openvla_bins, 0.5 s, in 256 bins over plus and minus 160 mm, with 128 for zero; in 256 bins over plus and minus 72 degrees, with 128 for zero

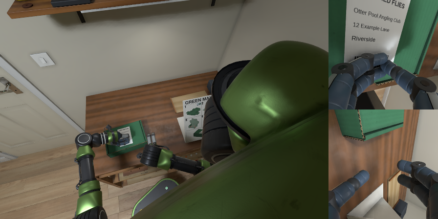R -61 171 809, -12 -33 94, -24 -91 -35, 40, tips 0 -29 145, 12 28 147, -12 28 146. L -220 182 863, 46 29 84, 79 -57 -23, 0, tips 0 5 145, 12 -3 144, -12 -2 145. Base. Head -41 57. Camera 1710, 0 -54 -84

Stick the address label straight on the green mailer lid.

128 129 128 128 128 128 82 128 128 128 128 128 128 128 128 128 128 128 128 128 128 128 0 128 130 128 128 126 128 128 126 128 128 128 128 128 128
